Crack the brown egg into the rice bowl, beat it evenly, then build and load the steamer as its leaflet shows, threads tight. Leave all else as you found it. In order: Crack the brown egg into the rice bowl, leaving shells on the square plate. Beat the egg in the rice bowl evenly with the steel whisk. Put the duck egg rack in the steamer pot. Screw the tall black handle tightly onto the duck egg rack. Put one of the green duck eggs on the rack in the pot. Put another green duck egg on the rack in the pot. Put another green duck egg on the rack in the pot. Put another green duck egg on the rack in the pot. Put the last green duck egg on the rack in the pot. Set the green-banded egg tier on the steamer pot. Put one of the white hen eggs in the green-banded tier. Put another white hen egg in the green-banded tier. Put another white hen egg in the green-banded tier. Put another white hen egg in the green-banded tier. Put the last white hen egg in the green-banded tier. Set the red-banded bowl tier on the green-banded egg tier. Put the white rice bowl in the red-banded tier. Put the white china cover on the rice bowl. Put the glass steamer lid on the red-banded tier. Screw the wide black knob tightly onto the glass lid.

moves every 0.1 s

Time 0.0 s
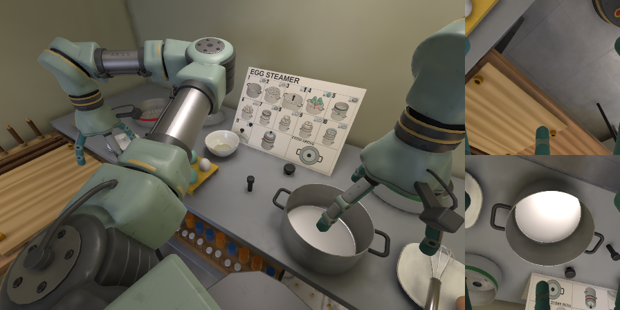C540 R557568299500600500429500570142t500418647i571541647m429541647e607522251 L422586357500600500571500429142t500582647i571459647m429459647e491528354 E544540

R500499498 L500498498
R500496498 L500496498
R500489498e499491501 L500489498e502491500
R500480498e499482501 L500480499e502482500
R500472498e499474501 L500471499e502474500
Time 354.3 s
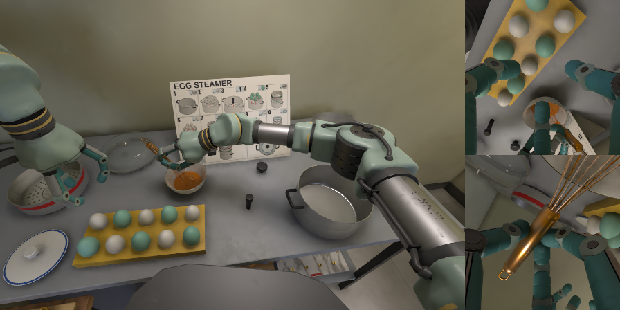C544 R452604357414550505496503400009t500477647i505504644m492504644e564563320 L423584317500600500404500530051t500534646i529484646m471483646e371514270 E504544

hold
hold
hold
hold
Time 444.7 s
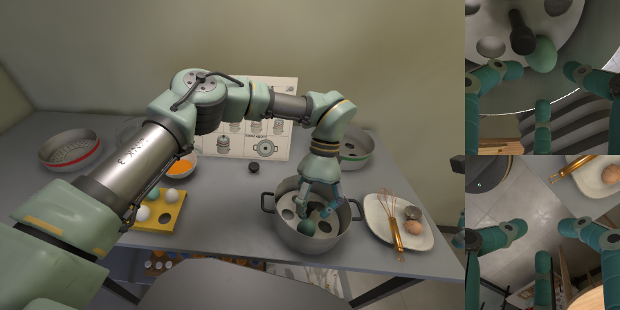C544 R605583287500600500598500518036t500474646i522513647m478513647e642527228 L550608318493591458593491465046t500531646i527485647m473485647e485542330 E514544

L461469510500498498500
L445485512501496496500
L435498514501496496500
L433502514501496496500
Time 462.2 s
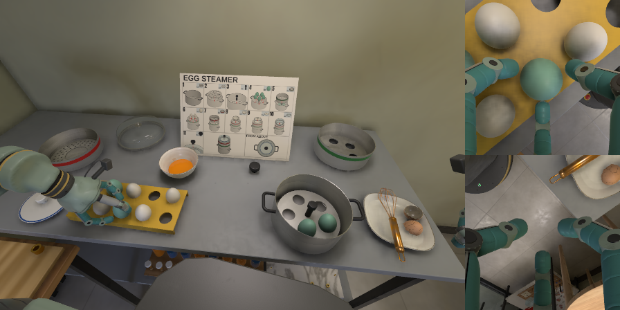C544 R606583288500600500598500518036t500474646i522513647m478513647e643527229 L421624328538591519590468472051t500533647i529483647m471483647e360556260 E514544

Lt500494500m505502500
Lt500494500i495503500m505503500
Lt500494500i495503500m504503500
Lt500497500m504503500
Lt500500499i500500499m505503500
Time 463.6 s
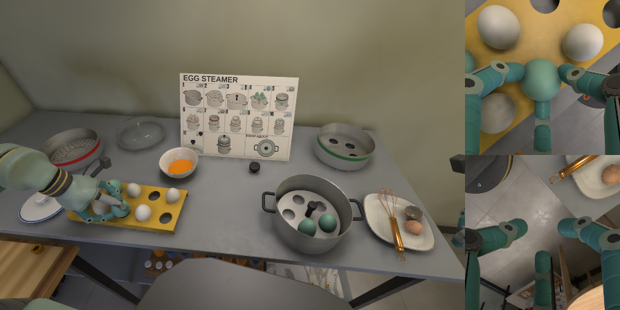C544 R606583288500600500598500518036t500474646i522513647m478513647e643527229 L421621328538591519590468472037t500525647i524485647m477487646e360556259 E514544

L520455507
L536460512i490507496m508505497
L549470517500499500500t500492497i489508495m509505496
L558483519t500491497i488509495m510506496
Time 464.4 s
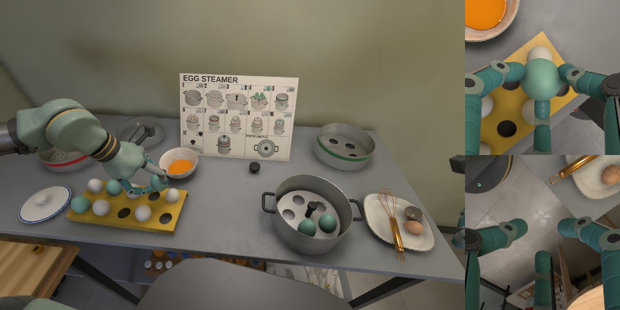C544 R606583288500600500598500518036t500474646i522513647m478513647e643527228 L453605339537591520591469473037t500525647i524486647m478487646e370545292 E514544

L564494512
L564494510
L565493509500499499500
L565494507
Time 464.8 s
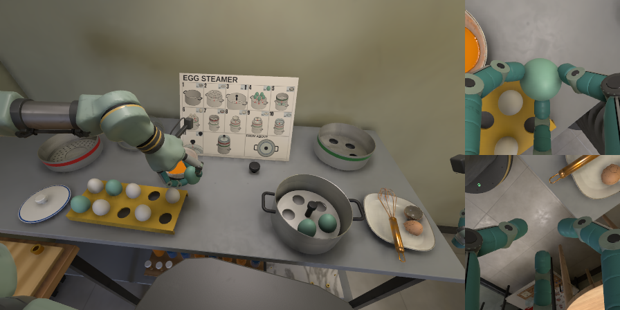C544 R606583288500600500598500518036t500474646i522513647m478513647e643527228 L476603343537591520592469474037t500525647i524486647m478487646e387539312 E514544

L565493505e560488545
L565494501501499500500
L565493499501498500500
L565494496
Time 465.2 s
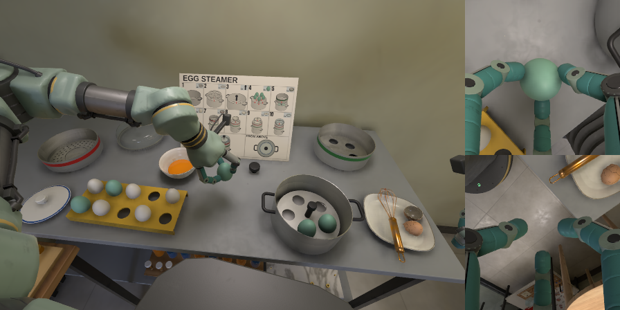C544 R606583288500600500598500518036t500474646i522513647m478513647e643527228 L499601344536591521592469476037t500525647i524486647m478487646e408535327 E514544

L564494495
L564494495500499499500
L564494493
L564495490500499499500
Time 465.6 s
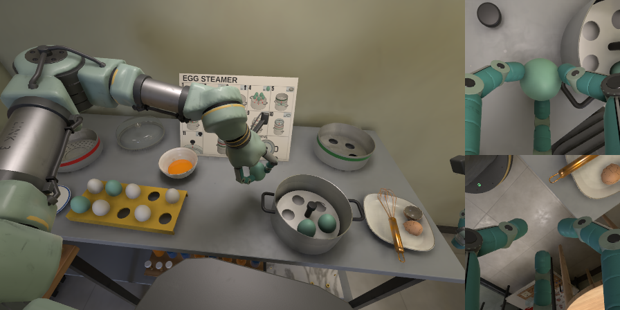C544 R605583287500600500598500518036t500474646i522513647m478513647e643527228 L522600343536591521592469477037t500525647i524486647m478487646e431534335 E514544

L564495487501499500500
L563496485e568497503
L562497483501499500500e568496498
L562497482500499499500
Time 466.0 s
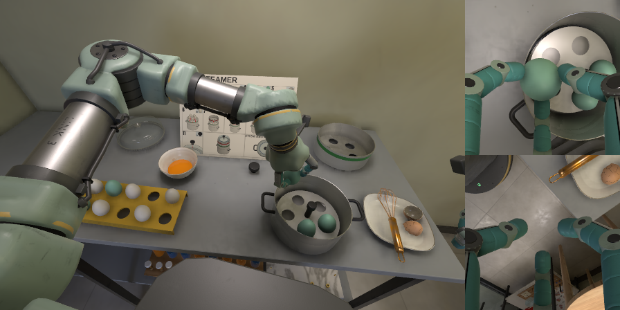C544 R605583287500600500598500518036t500474646i522513647m478513647e643527228 L544599338535591522593469478037t500525647i524486647m478487646e455533337 E514544

L560498482500499499500
L552502485500499499500
L540507488
L522507492
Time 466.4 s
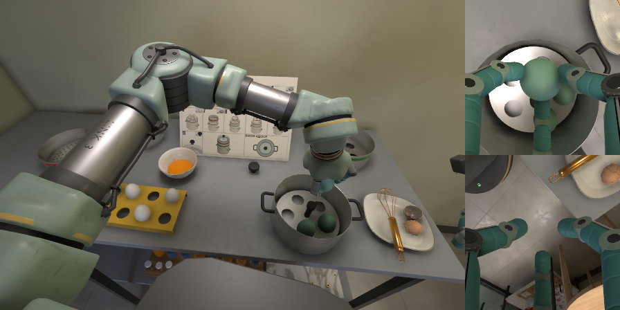C544 R605583288500600500598500518036t500474646i522513647m478513647e642527228 L563600333535591522593469479037t500525647i524486647m478487646e474533333 E514544

L509503496
hold
hold
L498498499
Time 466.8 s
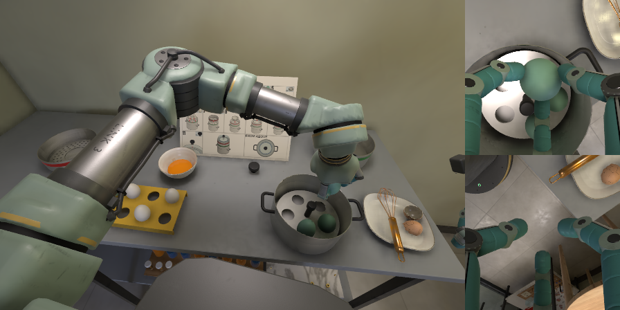C544 R605583288500600500598500518036t500474646i522513647m478513647e642527228 L566601332536591522593469480037t500525647i524486647m478487646e477534333 E514544

Li488509495m509505497
hold
L498498499
L497498499
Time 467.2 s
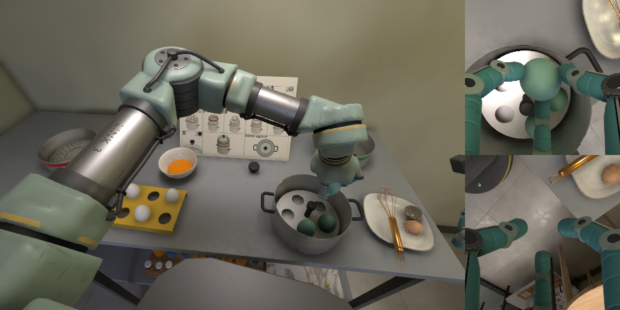C544 R605583288500600500598500518036t500474646i522513647m478513647e642527228 L566601332536591522593469479037t500525647i524486647m478487646e477534333 E514544

hold
hold
hold
hold
L499504498500497497500
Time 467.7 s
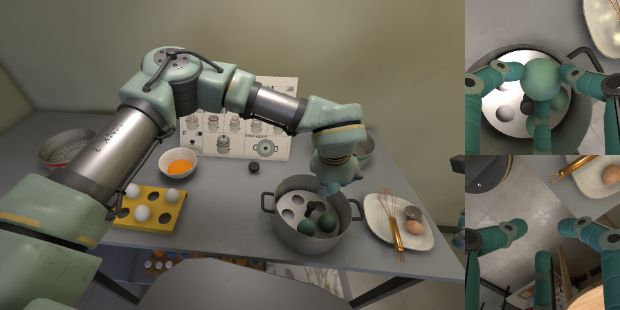C544 R605583288500600500598500518036t500474646i522513647m478513647e642527228 L566601332536591522593469479037t500525647i524486647m478487646e476534333 E514544

L498509497499494495500
L498514496498492493500
L498515496498493493500i487509494
L499520496499495494500
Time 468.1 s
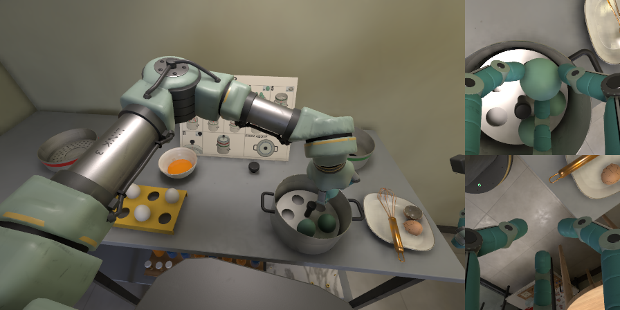C544 R605583288500600500598500518036t500474646i522513647m478513647e642527228 L566605331540589524592462487037t500525647i524486647m478487646e475539334 E514544

L499525497499497497500
L499528498
L499528499
L499524500
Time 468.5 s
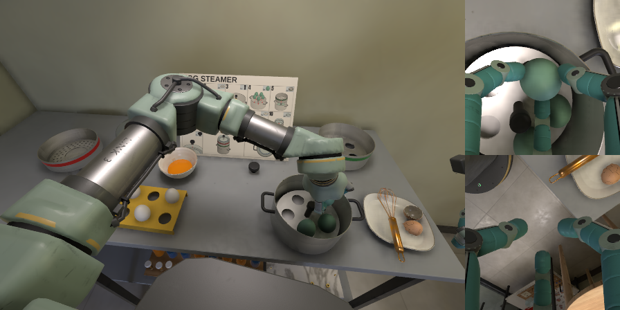C544 R605583288500600500598500518036t500474646i522513647m478513647e642527228 L566615330542588524591460490037t500525647i524486647m478487646e475547335 E514544

L498520501
L498514502
L498510502
L498506501
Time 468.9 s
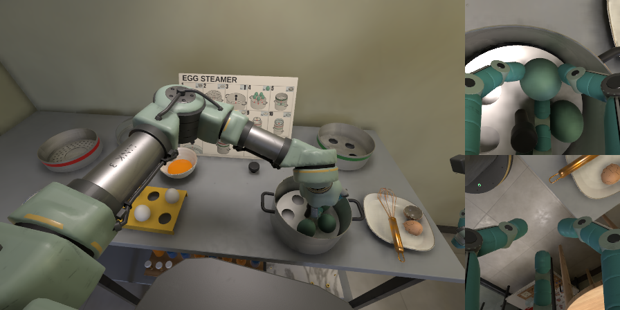C544 R605583288500600500598500518036t500474646i522513647m478513647e642527228 L566621331542588524591460490037t500525647i524486647m478487646e475551335 E514544

hold
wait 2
Lt501493497i491507496m506504497
Lt500498499i497502499m502501499
Lt500501500i501500500m499500500
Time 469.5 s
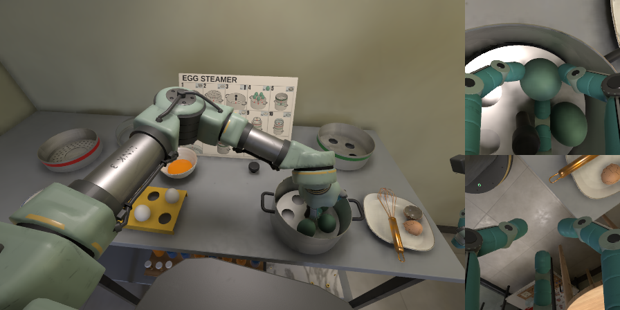C544 R605583288500600500598500518036t500474646i522513647m478513647e642527228 L566622331542588524591460490037t500526647i524486647m478487646e475552335 E514544

Lt500502500i502499500m498499500
Lt500503500i503499500m497498500
Lt500503500i503498500m497498500
Li502499500
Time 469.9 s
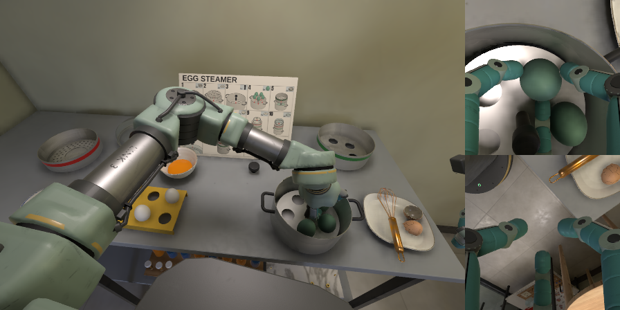C544 R605583288500600500598500518036t500474646i522513647m478513647e642527228 L566622331542588524591460490045t500529647i528484647m474485646e475552335 E514544

Lt500502500i500500499
L499497499i499500500
L497491497
L494483493
L491473490
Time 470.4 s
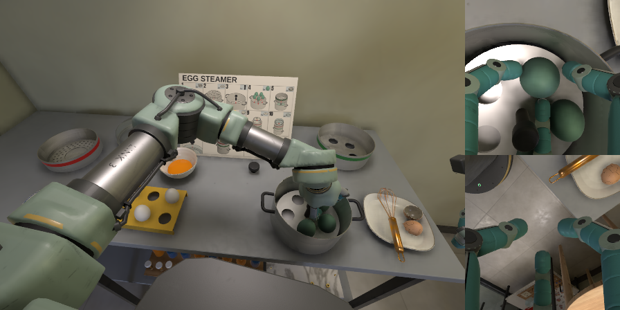C544 R605583288500600500598500518036t500474646i522513647m478513647e642527228 L565620331542588524591460490046t500531647i527484647m473484646e474550335 E514544

L490464488
L486456491500499500500
L479455495499497502500
L463467501498494505500
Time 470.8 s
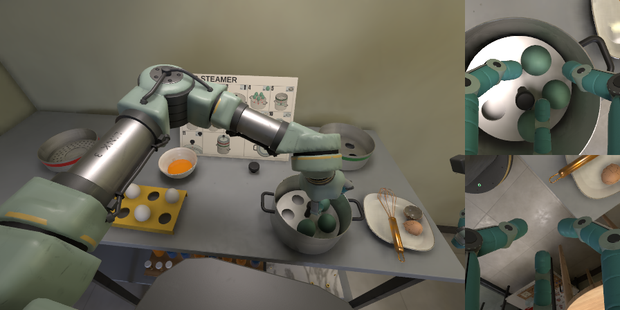C544 R605583288500600500598500518036t500474646i522513647m478513647e642527228 L562609328542588524591460490046t500531647i527484647m473484646e471541335 E514544

L448482506497491508500
L437495508497489510500
L434499508496489511500
L434501508496489511500
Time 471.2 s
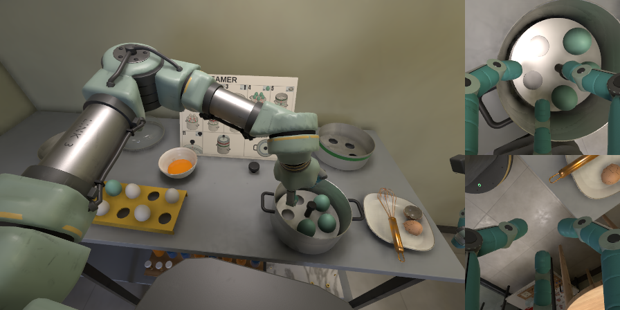C544 R605583288500600500598500518036t500474646i522513647m478513647e643527228 L541603330529592525595469503046t500531647i527484647m473484646e458533336 E514544

L434501508496488511500
L434501508497488510500
L434501508497488511500
L434501508496489511500
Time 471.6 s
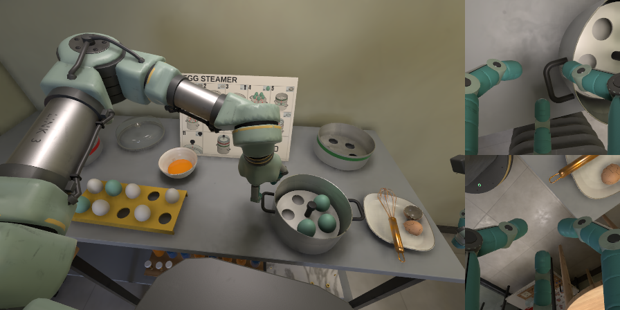C544 R605583288500600500598500518036t500474646i522513647m478513647e643527228 L518603334514596524597481518046t500531647i527484647m473484646e443530336 E514544

L434501508496489511500
L434501508496488510500
L434501508496488510500e460491489
L434501508495488510500
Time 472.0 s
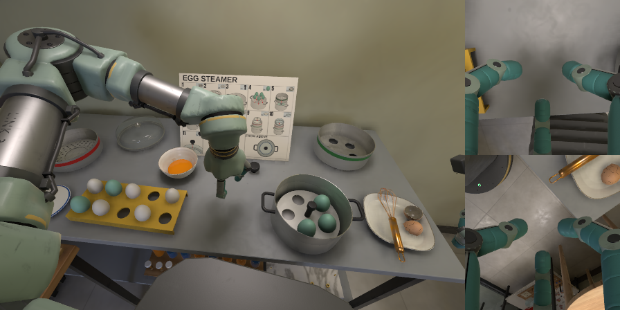C544 R605583288500600500598500518036t500474646i522513647m478513647e643527228 L495604337499598521595495532046t500531647i527484647m473484646e428527333 E514544

L434501508495489510500
L434502509494489509500
L434502509493488509500
L434502509493488508500
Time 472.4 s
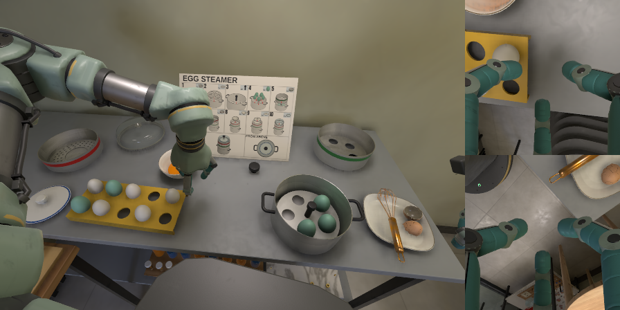C544 R606583288500600500598500518036t500474646i522513647m478513647e643527228 L472605340486598512589507544046t500531647i527484647m473484646e413526327 E514544

L434502509493488508500
L434502509493489508500
L434502509492489509500
L434502509492489509500
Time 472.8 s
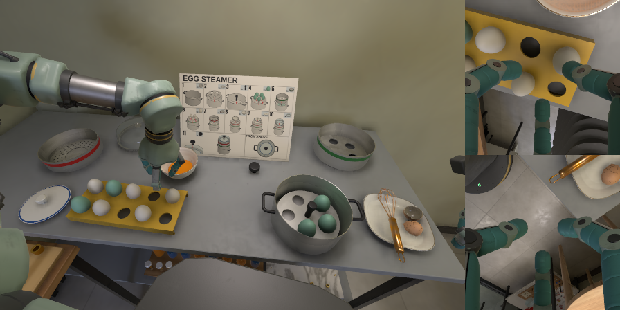C544 R606583288500600500598500518036t500474646i522513647m478513647e643527228 L449607343475597501581520555046t500531647i527484647m473484646e400527320 E514544

L434502509493488509500e475510484
L434502509493488508500e474516484
L435502509493489508500e477519486
L441501508494490507500e483515489
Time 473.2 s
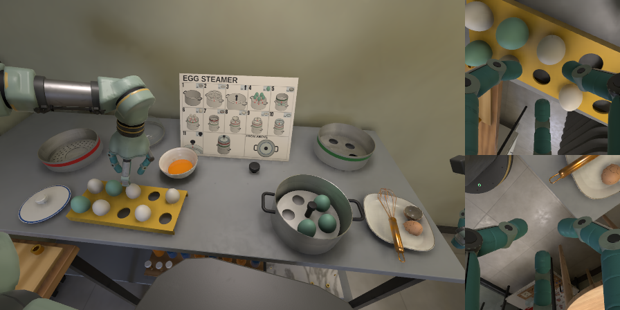C544 R606583288500600500598500518036t500474646i522513647m478513647e643527228 L425607347467594488570533564046t500531647i527484647m473484646e390531314 E514544

L451501506495492507500e490509493
L469500503497494505500
hold
L497499500
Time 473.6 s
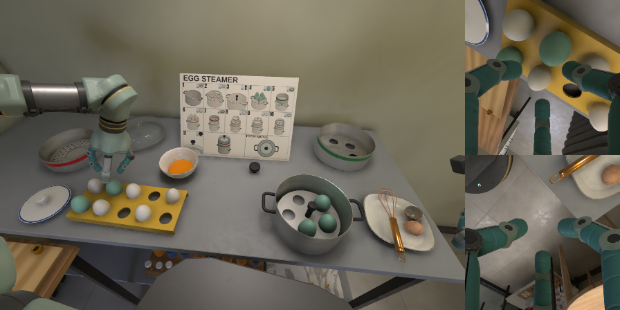C544 R606583288500600500598500518036t500474646i522513647m478513647e643527228 L413608348463591480563540567046t500531647i527484647m473484646e387533311 E514544

hold
hold
hold
hold
L501499499
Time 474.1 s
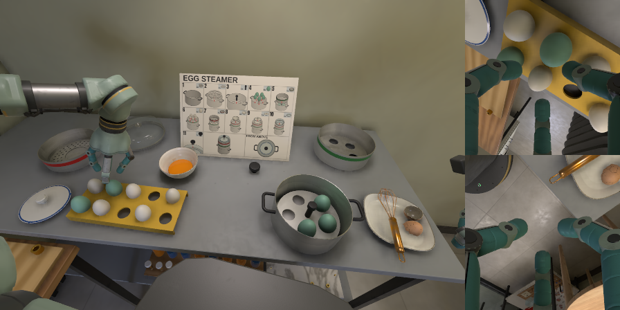C544 R606583288500600500598500518036t500474646i522513647m478513647e643527228 L412608348463591480562540567046t500531647i527484647m473484646e387533311 E514544

hold
hold
hold
hold
L498511501t500505500i504498500m496498500
